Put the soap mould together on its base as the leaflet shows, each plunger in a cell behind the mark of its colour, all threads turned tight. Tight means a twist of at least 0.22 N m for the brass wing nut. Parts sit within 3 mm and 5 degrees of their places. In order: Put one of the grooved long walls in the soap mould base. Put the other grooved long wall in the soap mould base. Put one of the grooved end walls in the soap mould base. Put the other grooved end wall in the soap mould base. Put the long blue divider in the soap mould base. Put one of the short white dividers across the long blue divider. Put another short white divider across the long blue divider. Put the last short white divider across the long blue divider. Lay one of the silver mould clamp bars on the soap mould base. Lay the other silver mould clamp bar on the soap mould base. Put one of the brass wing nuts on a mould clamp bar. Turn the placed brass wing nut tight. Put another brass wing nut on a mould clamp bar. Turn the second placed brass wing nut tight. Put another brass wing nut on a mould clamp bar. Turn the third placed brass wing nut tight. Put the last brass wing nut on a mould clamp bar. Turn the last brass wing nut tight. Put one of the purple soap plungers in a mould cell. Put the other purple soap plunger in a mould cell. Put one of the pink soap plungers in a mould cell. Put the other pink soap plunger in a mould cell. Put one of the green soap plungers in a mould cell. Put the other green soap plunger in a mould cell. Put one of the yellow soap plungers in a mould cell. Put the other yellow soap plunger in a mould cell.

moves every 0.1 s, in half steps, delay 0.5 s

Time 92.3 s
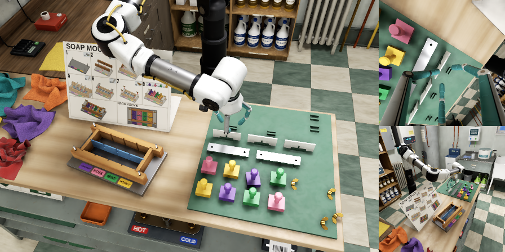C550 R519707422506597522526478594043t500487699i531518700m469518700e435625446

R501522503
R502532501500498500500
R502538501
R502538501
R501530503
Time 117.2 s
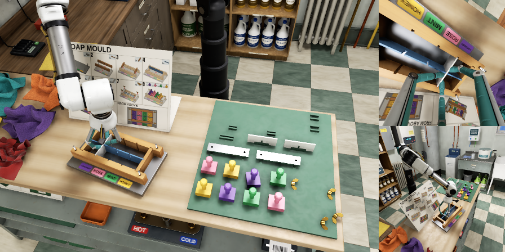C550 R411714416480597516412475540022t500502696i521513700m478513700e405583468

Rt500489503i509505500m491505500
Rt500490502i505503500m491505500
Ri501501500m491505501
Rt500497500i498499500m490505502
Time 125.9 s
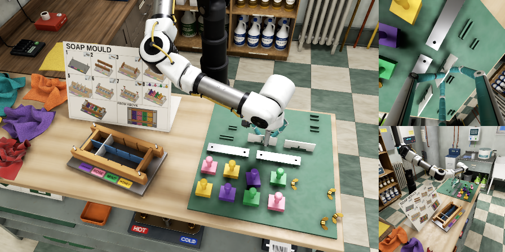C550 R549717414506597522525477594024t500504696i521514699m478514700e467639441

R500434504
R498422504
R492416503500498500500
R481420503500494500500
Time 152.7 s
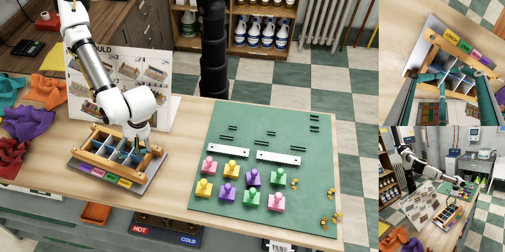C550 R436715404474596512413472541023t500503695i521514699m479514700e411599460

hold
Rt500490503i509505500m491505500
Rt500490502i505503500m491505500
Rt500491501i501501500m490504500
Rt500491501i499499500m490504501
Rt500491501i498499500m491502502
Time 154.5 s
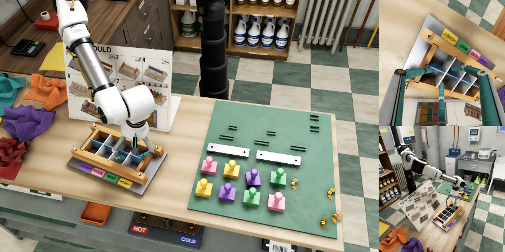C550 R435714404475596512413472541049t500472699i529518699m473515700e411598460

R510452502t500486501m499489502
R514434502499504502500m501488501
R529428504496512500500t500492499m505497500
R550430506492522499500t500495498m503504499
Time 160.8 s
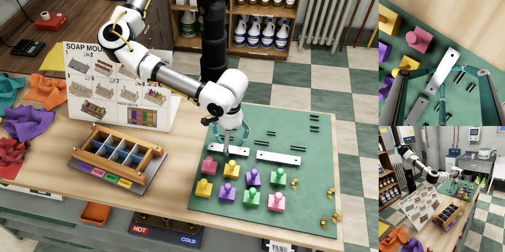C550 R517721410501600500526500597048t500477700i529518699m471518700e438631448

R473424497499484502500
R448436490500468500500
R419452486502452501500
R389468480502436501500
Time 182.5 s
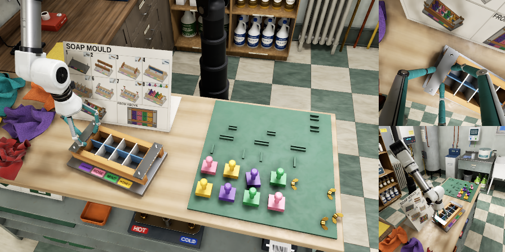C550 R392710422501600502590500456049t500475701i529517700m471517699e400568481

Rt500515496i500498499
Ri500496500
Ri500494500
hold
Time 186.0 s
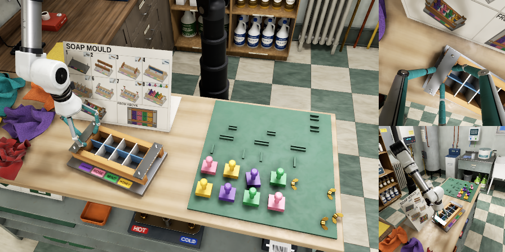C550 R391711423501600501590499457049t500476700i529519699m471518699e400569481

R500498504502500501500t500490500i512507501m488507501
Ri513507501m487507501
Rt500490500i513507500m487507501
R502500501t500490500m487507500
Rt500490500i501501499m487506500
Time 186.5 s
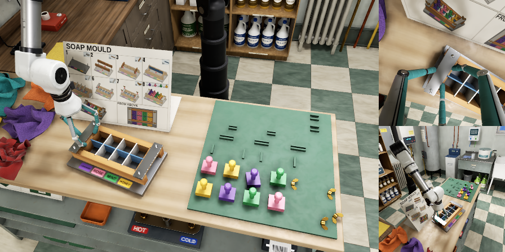C550 R391710423501600502590499457049t500477700i529519700m471519699e400569481

Rm487506500
Rt500498500i498499500m495502500
Rm498500500
Rm501498499
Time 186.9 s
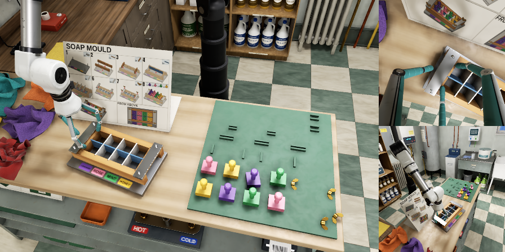C550 R391710423501600502590500457074t500466700i542526701m461524699e400569481

Rm503497499
Rm504496500
Rm502498501
Rm501500501
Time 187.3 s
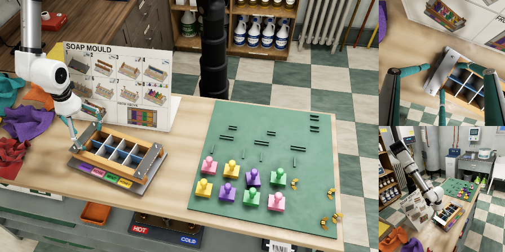C550 R391710423501600502590500457087t500456700i543527700m454528699e400569481

Rm500501501
Rm500502501
Ri500499500m499501500
R501492503t500506500i496496500m505496500
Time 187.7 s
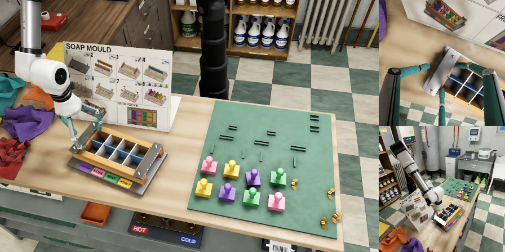C550 R391711423501600502590500457083t500456700i543527700m457525699e400569481

R502486501t500511500i491493500m509493500
R504472502500498500500t500512500i490493500m503497500
R506458501500496500500t500513500i490493500m497500500
R516446494500484500500t500513500i489493500
R533440484498468499500t500506500i488494500
R557444468498444499500t500505499i488494499
R584454453498418499500t500505499i496498498m507496499
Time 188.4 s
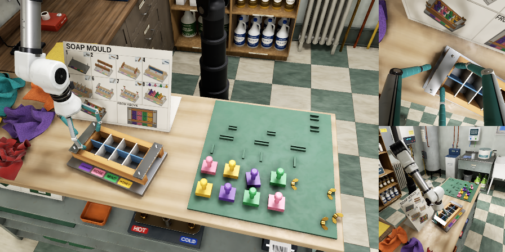C550 R391710423501600502590500457072t500463700i539523700m461524700e400569481

R607466440498394499500t500512497i490494496m517490498
R623476429498376499500t500500501i498498501m503498500e504550460
R632482422499368497500m501499501
R635484419499364497500i502501502m503498501
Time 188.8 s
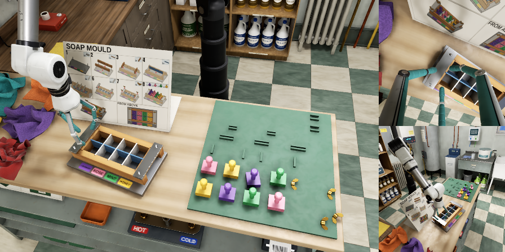C550 R393703422501600502593500464052t500478700i524514700m458524700e401564483

R636484422498362499500t500499500m511494500
R639484421498360499500m511494500
R638484423498360499500m511494500
R636484422498360499500t500507498i491495497m507496498
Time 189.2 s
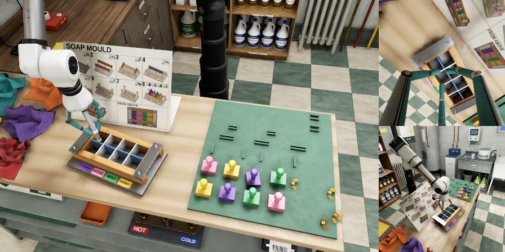C550 R408697413501600502599499515030t500487698i514508698m470518699e402565481

R636486422498362499500t500499500i500500499m504498500
R636486424498362499500t500498500i503502500
R627486429498370499500t500496501
R615486437498384499500
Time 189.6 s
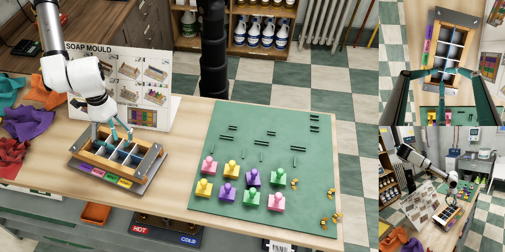C550 R429695400500600502562498579030t500482700i516509700m477514700e404575472

R591488450498406499500
R568490464497430501500
R544492480497456501500
R522494490497476501500
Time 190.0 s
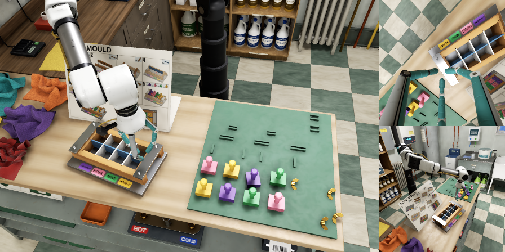C550 R450693387500600502489498599023t500482699i515508699m483510700e410593461

hold
hold
hold
hold
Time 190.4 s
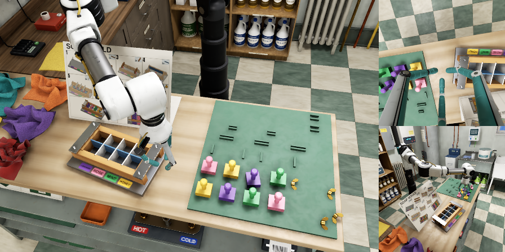C550 R466692377500600501438499578025t500481700i516509699m484510700e420608453

hold
R500496504
R499496506
R497496507
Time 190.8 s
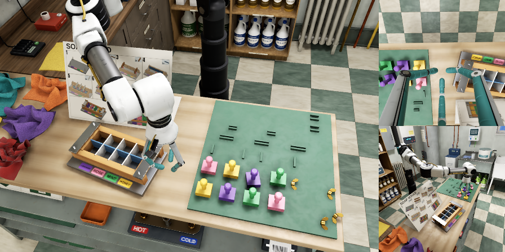C550 R469692376499600500430499571025t500481700i516509699m484510700e422609451

hold
hold
R500496504
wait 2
B503501504
B513505518
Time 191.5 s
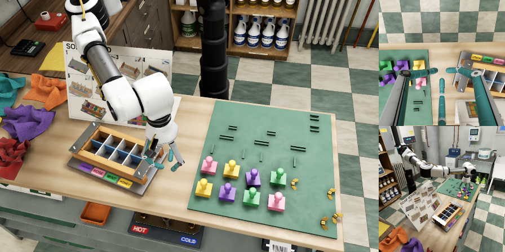C550 R469692376500600500430499571025t500481700i516509699m484510700e421609452

B525511534
B532514543
B531514541
B521509528
B512503515
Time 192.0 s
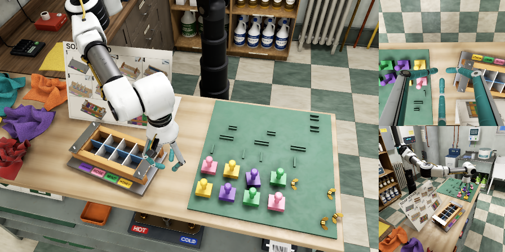C550 R471691375500600500429500571025t500481700i516510699m484510700e422609451

B515500519
B527501533
B535503543
B534504542
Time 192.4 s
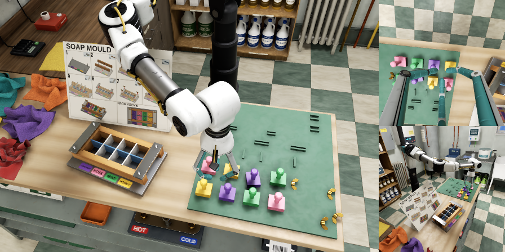C550 R507692365499600501421499562025t500481700i516510699m484510700e447609436

B525504529
hold
hold
hold
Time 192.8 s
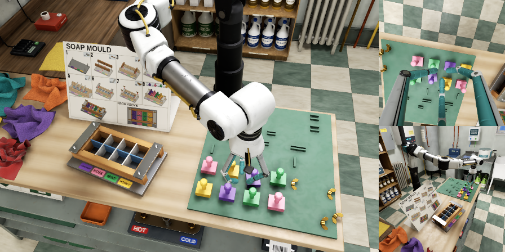C550 R532692358500600501416500554025t500481700i516510699m484510700e470609421

hold
hold
hold
R498494504500500500500
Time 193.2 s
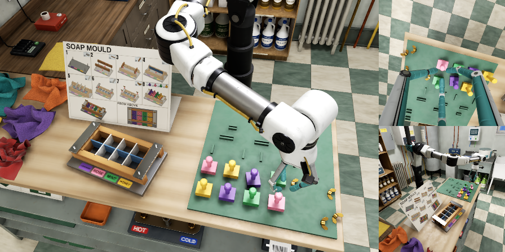C550 R549691355499600500413499550025t500481700i516510699m484510700e482609415

hold
hold
hold
hold
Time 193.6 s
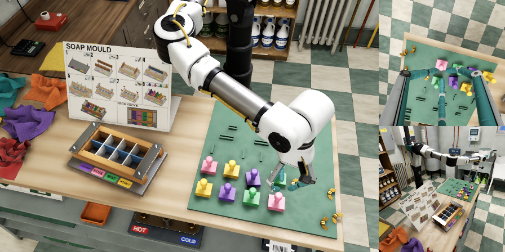C550 R548692355499600500413499550025t500481700i516510699m484510700e482609415

R509498500
R524502495
R548508486
R569514476
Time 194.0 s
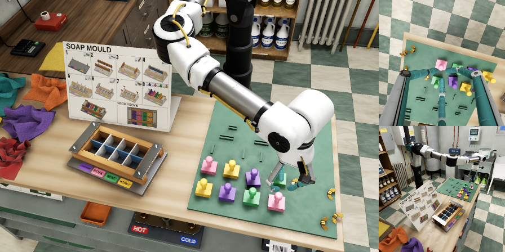C550 R548691355499600500413499550025t500481700i516510699m484510700e482609415

R597520463
R614526458498500499500
R619534458
R606540463
R582550472
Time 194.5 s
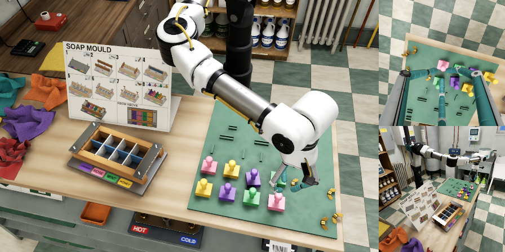C550 R551692354499600501413499550025t500481700i516510699m484510700e485611414

R556558481
R532568492
R514570497
R504566502
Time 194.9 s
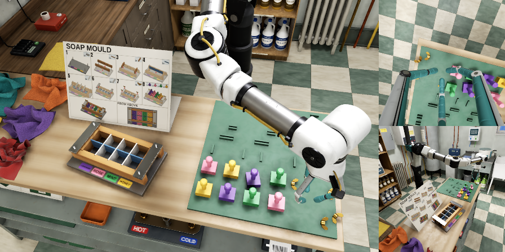C550 R567696347500600501413499550025t500481700i516510699m484510700e504620411

R499558502
R498542504
R498530504
hold
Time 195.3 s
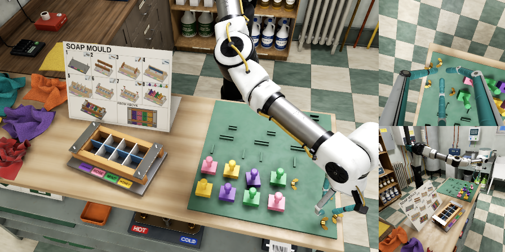C550 R578706342500600501413499550025t500481700i516510699m484510700e520623411

hold
hold
hold
hold
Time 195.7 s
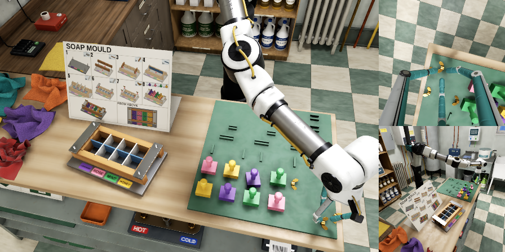C550 R579716342500600500413500550025t500481700i516510699m484510700e524627412

R499490506
R499480506
R498468506
R498458504
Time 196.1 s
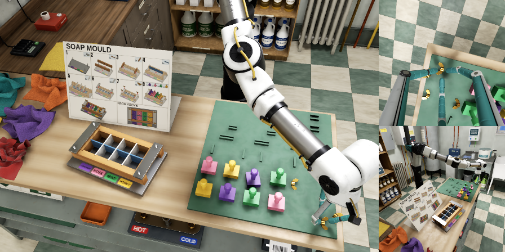C550 R579718342500600500413500550025t500481700i516510699m484510700e525628413

R498458504
R498464504
hold
hold
hold
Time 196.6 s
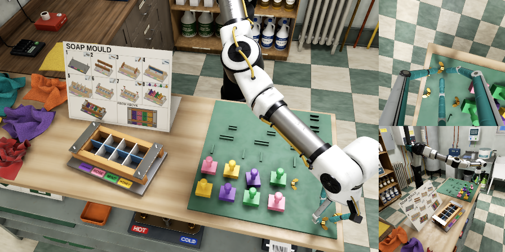C550 R579716342500600500413500550025t500481700i516510699m484510700e524627412

hold
hold
R496494505
R493496506 B502500501
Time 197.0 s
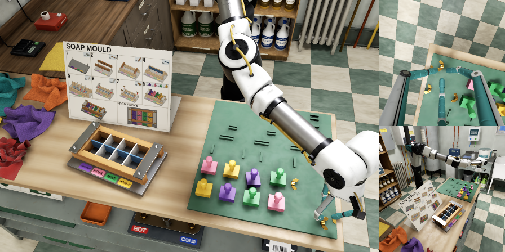C550 R579711342500600500413500550025t500481700i516510699m484510700e522625412

R486496507 B503501502
R482496507 B505501502
R474496509500502500500 B506501503
R470494509 B507502504
R464498508500502500500 B508502504
R458496510500502500500 B510502504
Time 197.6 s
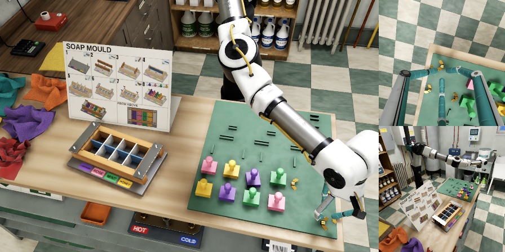C550 R579711342500600500413500550025t500481700i516510699m484510700e522625411

R453496512500504500500 B511502505
R449496513 B511503506
R444496513500504500500 B512503506
R440496513 B513503506
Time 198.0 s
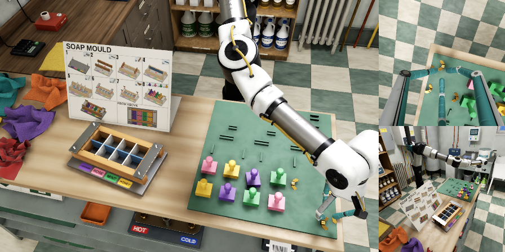C550 R580711342500600500413500550025t500481700i516510699m484510700e521625410

R437496514500504500500 B514503507
R435498515500504500500 B515503508
R430496515500504500500 B515503508
R428496515500504500500 B516504508
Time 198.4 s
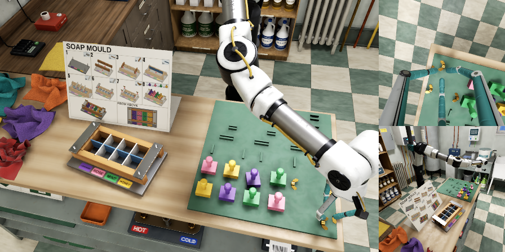C550 R580711342500600500413500550025t500481700i516510699m484510700e520625409

R426494516500504500500 B516504508
R426496516500504500500 B517504508
R426496516500504500500 B517504508
R421496516500504500500 B517504508
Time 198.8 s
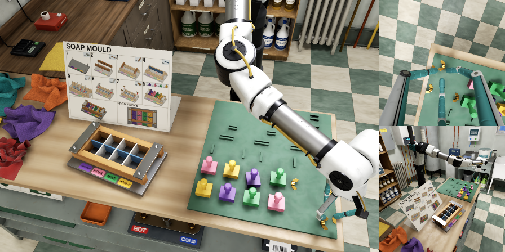C550 R580711342500600500413500550025t500481700i516510699m484510700e518623406

R423496517501504498500 B516504508
R421496516501504498500 B516504508
R424496515500504500500 B516504508
R426496516500506500500 B516503508
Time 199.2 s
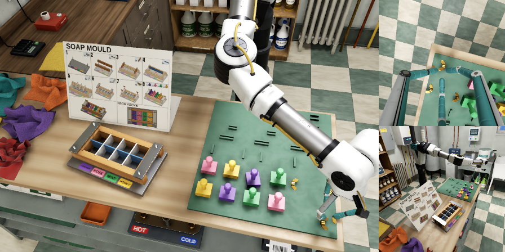C550 R581711342500600499413500549025t500481700i516510699m484510700e517619404

R428496515 B516503508
R430496515502504501500 B515503508
R433496514502504501500 B515504507
R436496516 B514503507
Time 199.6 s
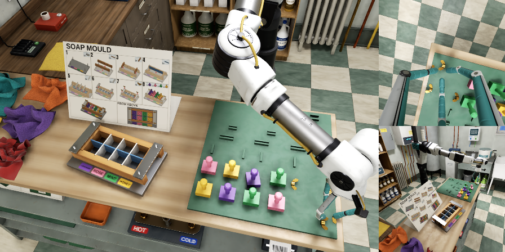C550 R580711343500600499413500549025t500481700i516510699m484510700e518611403

R440494513500504500500 B513503506
R442496512 B512503506
R443496510500504500500 B511503506
R451496512 B510502505
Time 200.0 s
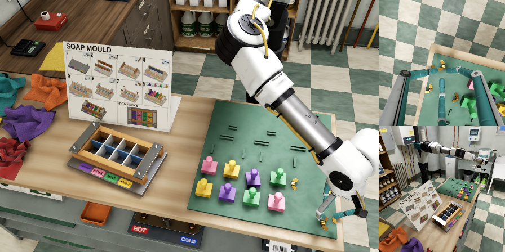C550 R580711342500600499413500550025t500481700i516510699m484510700e521602401

R457496509501504498500 B509502504
R461496509 B508502504
R466496507 B506501503
R473496508 B505501503
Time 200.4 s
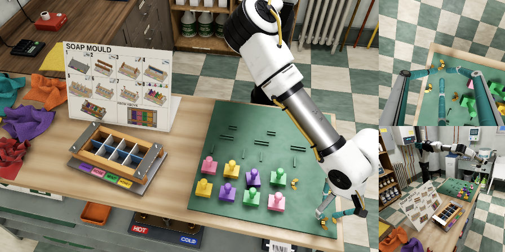C550 R580711343500600500413500550025t500481700i516510699m484510700e525593400

R478498506 B504501502
R484498506 B503501501
hold
R494496504
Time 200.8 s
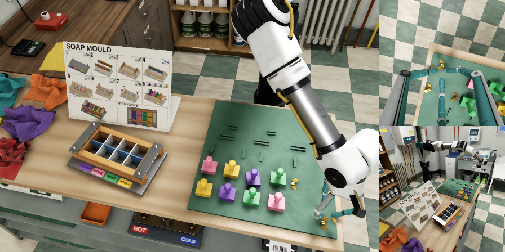C550 R579711343500600500413500550025t500481700i516510699m484510700e529587400

hold
hold
hold
hold
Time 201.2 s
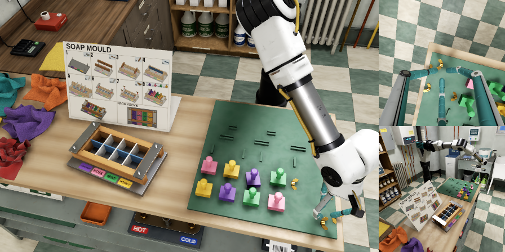C550 R578711343500600500413500550025t500481700i516510699m484510700e531584400

Re496518500
hold
Re488530502
hold
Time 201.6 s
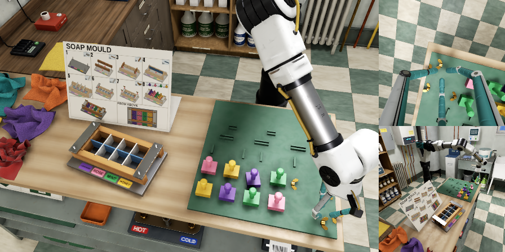C550 R578711343500600500413500550025t500481700i516510699m484510700e531584400

Re488534502
hold
Re488530503
hold
Re494530499
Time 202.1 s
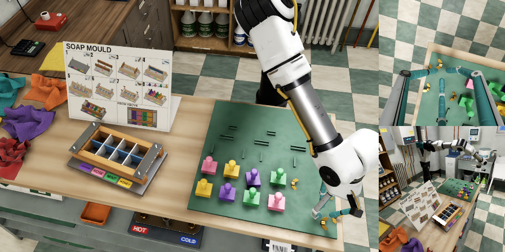C550 R577711343500600500413500550025t500481700i516510699m484510700e530585400

hold
Re493524501
hold
Re496524500
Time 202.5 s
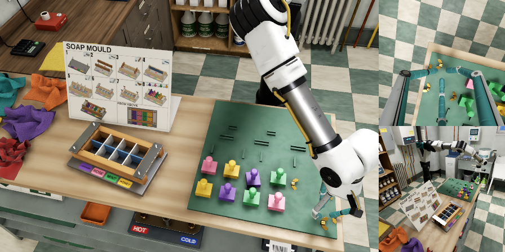C550 R577711343500600500413500550025t500481700i516510699m484510700e527589401

hold
hold
hold
hold
